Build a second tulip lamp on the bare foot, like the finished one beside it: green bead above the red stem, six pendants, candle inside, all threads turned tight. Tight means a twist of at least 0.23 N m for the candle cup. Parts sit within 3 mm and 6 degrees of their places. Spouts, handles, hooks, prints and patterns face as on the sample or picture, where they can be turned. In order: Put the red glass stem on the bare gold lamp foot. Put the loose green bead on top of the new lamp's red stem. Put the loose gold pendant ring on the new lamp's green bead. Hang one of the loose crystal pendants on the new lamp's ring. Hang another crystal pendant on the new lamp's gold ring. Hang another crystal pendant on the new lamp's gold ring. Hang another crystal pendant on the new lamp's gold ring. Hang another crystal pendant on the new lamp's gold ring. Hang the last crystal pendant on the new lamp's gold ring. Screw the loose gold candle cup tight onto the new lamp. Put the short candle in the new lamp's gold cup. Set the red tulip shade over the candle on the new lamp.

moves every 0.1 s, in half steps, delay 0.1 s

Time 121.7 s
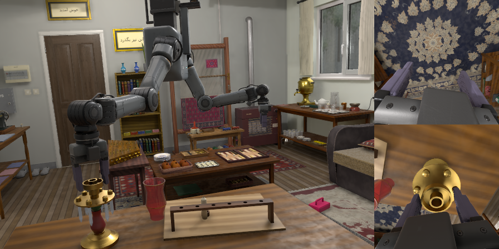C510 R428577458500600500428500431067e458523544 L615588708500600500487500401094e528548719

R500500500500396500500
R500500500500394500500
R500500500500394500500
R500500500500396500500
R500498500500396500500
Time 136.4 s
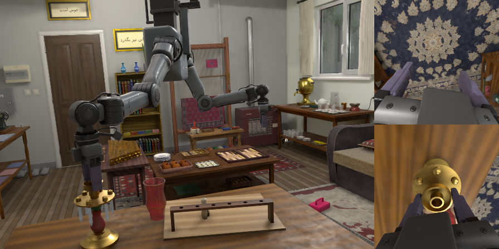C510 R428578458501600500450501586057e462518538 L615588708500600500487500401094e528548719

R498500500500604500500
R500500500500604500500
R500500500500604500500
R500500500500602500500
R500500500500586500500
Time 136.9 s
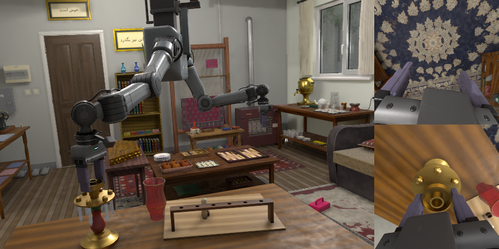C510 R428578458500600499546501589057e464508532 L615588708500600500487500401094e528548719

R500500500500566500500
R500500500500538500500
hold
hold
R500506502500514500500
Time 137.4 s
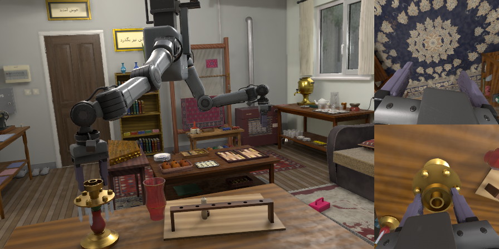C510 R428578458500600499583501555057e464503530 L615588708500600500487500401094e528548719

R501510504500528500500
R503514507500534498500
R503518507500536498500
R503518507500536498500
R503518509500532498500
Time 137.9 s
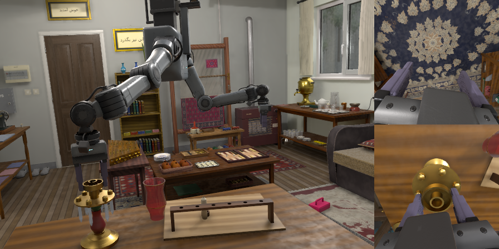C510 R428578458500600499594501534057e464502529 L615588708500600500487500401094e528548719

R503518509500526498500
R503518509500520498500
R503518507500514498500
R503518507500510498500
hold
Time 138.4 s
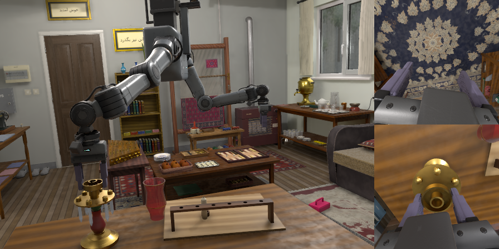C510 R428578458499600500599501514057e464500529 L615588708500600500487500401094e528548719

hold
R501510504
R500502502500500498512
R500500500
hold
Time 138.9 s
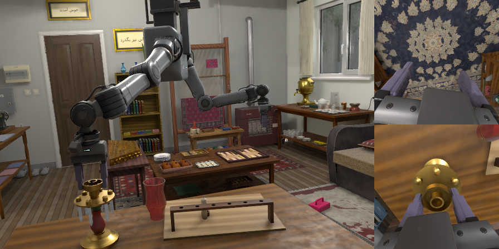C510 R428578458499600500599501513057e464500528 L615588708500600500487500401094e528548719

R500500500
hold
hold
R500488500500496500500
R503474496500488500500
R519462483500466500500
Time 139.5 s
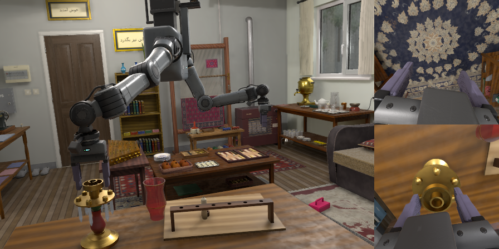C510 R428577458500600500599500514069e463500528 L615588708500600500487500401094e528548719

R539456472500442500493e515462484
R559464459500426500500e525470486
R572476453500420500487e536490491
R581492458500418500500e535502495
R587500461500416500487e536516500
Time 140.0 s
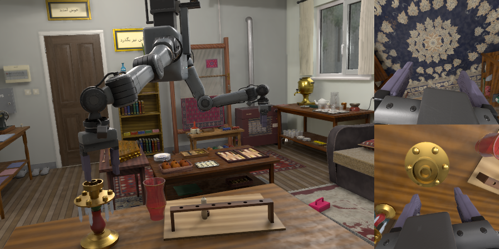C510 R440568450500600500577500564064e469494525 L615588708500600500487500401094e528548719

R592508470500416500500e540528504
R594514478500416500495e541534508
R595518489500416498500e541540512
R593522498500416498494e540548518
R592528510498416498500e538562528
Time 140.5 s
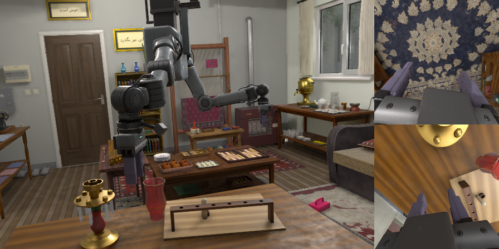C510 R465569443499600500508500600046e480500527 L615588708500600500487500401094e528548719

R588530522498416498495e535572538
R584534535500416500500
R578534543500416500496
R571534552500418500500
R564534559500422502500
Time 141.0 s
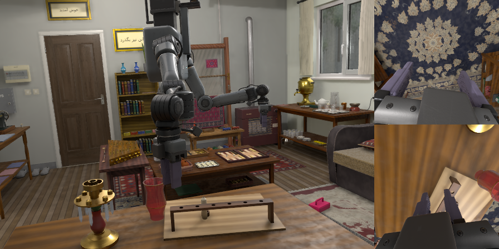C510 R489577450500600499433500574031e488520538 L615588708500600500487500401094e528548719

R555538563489444506500
R551538565478470511500
R544538568472484512500
R538536567470488511500
R531534563470488509500
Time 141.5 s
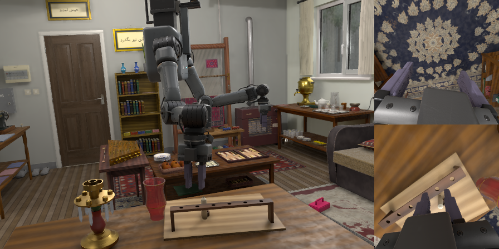C510 R504587468494599484407500537031e486542561 L615588708500600500487500401094e528548719

R524534554474490508500
R513530534483494505500
R506524515491496503500
R502512502496498501500
hold
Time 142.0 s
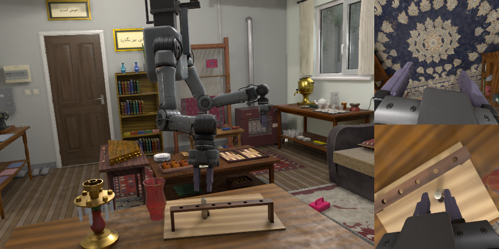C510 R509596480490593464404500529031e479551578 L615588708500600500487500401094e528548719

hold
hold
hold
R500508500
R500518500
R502530500
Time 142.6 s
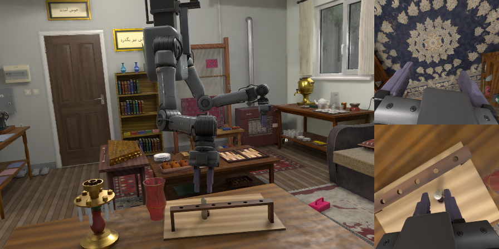C510 R509597480489593464404500529031e479551579 L615588708500600500487500401094e528548719

R502538500
R500532500
R498520500
R500510500
hold
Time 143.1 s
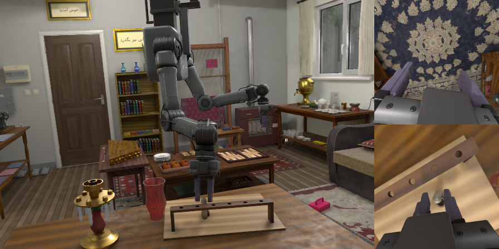C510 R509605480489593464404500529031e483551581 L615588708500600500487500401094e528548719

hold
R500500500500500500481
hold
hold
hold
hold
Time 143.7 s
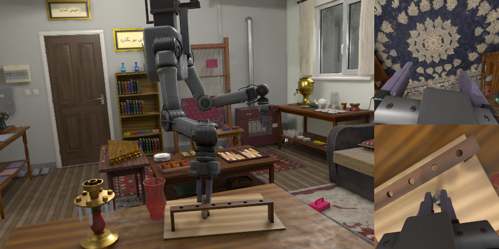C510 R509605480489593464404500529017e484551581 L615588708500600500487500401094e528548719

hold
R500500500500500500494
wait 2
R500486500
R498470500
R488450496
R473432492
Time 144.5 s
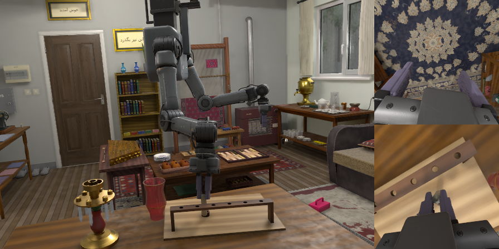C510 R509601480489593464404500529017e482551581 L615588708500600500487500401094e528548719

R452424486
R432428483502502500500
R420434479
R417438477500502500500
R415442476
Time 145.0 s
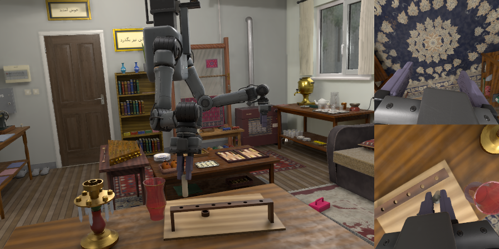C510 R492581475489593464404500529017e472549576 L615588708500600500487500401094e528548719

R413446476500502502500
R411450476
R409452476
R409454476500502500500
R409456476
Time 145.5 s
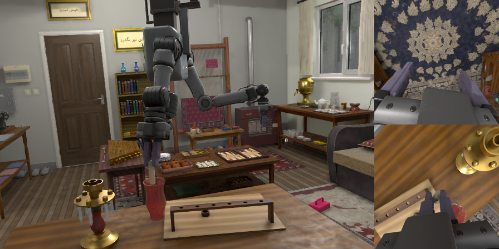C510 R468567468489593464405500531017e467547571 L615588708500600500487500401094e528548719

R407458475
R405460475500502500500
R405464475
R405468475500502502500
R415480476
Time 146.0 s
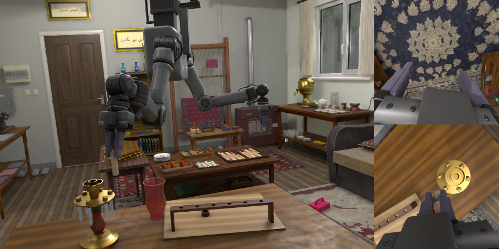C510 R442556461489593465405501532017e464541562 L615588708500600500487500401094e528548719

R428492481
R455506489
R481514495
R494512499
hold
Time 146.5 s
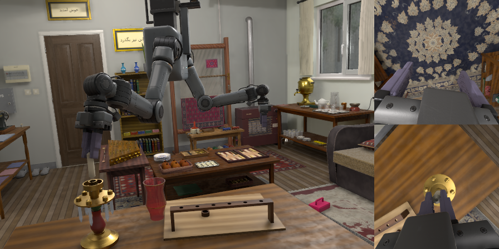C510 R428556457488593465405500532017e462536556 L615588708500600500487500401094e528548719

R500500500
hold
R502502500
R502508500
R502514500
R502518500
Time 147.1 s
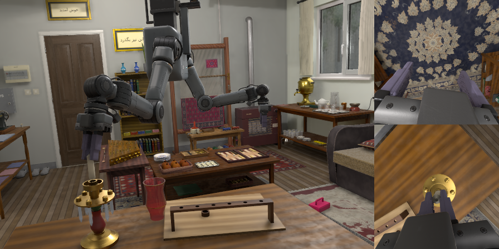C510 R428557457488593465405500532017e462537556 L615588708500600500487500401094e528548719

R500518500
R498520500
R498524502
R499528504
R501530504
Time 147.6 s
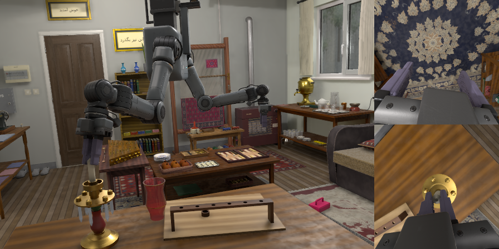C510 R428561457488593464405500532017e464537557 L615588708500600500487500401094e528548719

R501530506
R501532506
R501528506
R501524506
hold
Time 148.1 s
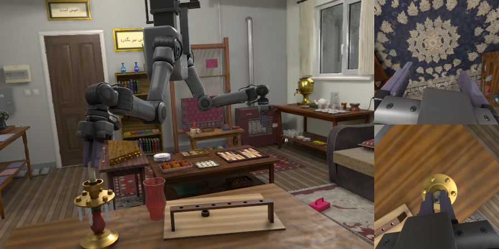C510 R428563457487592464405500532017e465538558 L615588708500600500487500401094e528548719

hold
R501526506
R503528509
R503528509502502498500
R503528509
R503528509
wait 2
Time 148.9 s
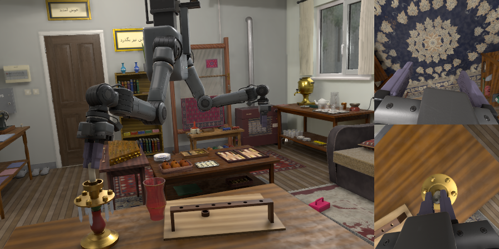C510 R428563457487592463406500533017e465539558 L615588707500600500487500401094e528548719

R499514504
R500504502504500499512
R500500500
hold
hold
hold
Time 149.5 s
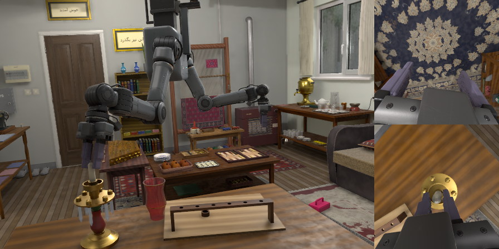C510 R428563457488593464406500533029e464538557 L615588708500600500487500401094e528548719

hold
hold
R500488500
R502476502498500500507
R516466513494498501500
R534468528491498505524
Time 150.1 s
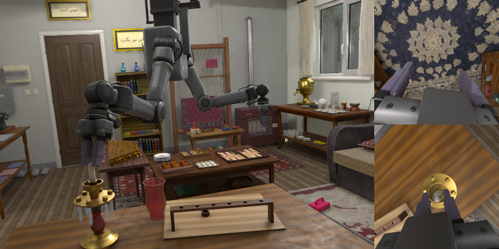C510 R429560457488593464406500533029e464538557 L615588708500600500487500401094e528548719

R554488545487498504500
R568510555485498504540
R576528558485498506529
R574538558485498506532
R570546558485496504500
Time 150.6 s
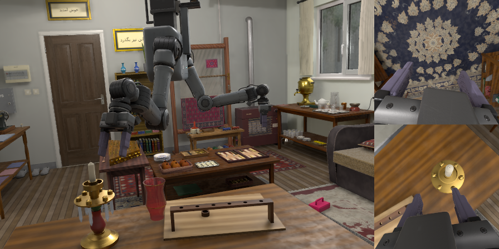C510 R444559470484587453405500531069e467548575 L615588708500600500487500401094e528548719

R569550553485496504507
R569554551483496505500
R563556550483498505500
R554558543485498504500
R541556533487498504500
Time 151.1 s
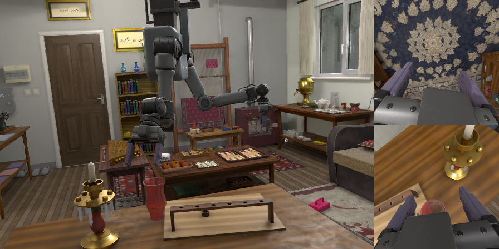C510 R462573485482578440404500528090e473555603 L615588708500600500487500401094e528548719

R527546518491498503500
R511532508
R502516500e515500508
hold
hold
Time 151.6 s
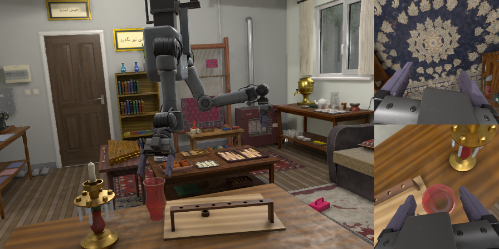C510 R468583490482573434404500527090e479555614 L615588708500600500487500401094e528548719

R498500502500500500500
hold
R500500500
R500502498
R500512500
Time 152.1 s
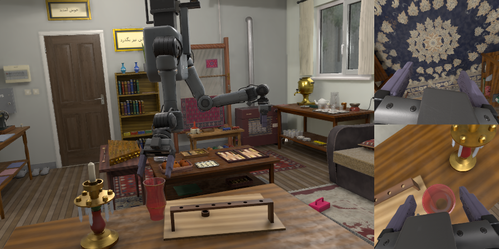C510 R469583490482573434404500527090e480555614 L615588708500600500487500401094e528548719

R500522500
R500528500
R500526500
R500516502
hold
